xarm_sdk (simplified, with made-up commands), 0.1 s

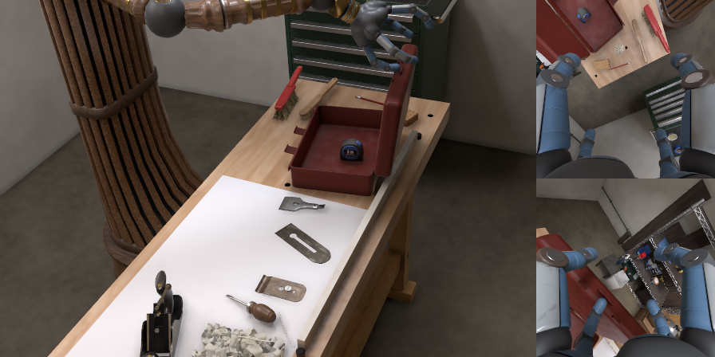R 1052 -43 400, 78 29 -56, 35 -94 0, 134, tips 0 -77 179, 77 0 179, 0 77 179, -71 1 179. L 797 268 538, 0 -1 -100, -95 -30 0, 195, tips 0 110 179, 110 0 179, 0 -110 179, -110 0 179. Camera 1497 -1628 1215, -41 68 -61, 89 45 -9
right.set_servo_cartesian([1051.7, -43.2, 400.4, 179.5, -56.1, 21.1])
right.set_gripper_position(584)
right.move_thumb(0.0, -77.1, 178.7)
right.move_index(77.3, 0.1, 178.9)
right.move_middle(0.1, 76.8, 178.9)
right.move_ring(-70.9, 0.6, 179.2)
left.set_servo_cartesian([797.2, 268.1, 537.8, 180.0, -0.9, -72.5])
left.set_gripper_position(850)
left.move_thumb(0.0, 109.7, 178.8)
left.move_index(109.7, 0.0, 178.8)
left.move_middle(0.0, -109.8, 178.8)
left.move_ring(-109.8, 0.0, 178.8)

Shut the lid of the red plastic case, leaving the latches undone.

right.set_servo_cartesian([1014.8, -51.4, 399.7, 180.5, -59.1, 20.3])
right.set_gripper_position(585)
right.move_thumb(0.0, -77.0, 178.7)
right.move_index(77.8, 0.1, 178.9)
right.move_middle(0.1, 76.9, 179.0)
right.move_ring(-89.8, -0.5, 178.1)
left.set_servo_cartesian([795.8, 266.8, 538.9, 180.1, -0.9, -72.5])
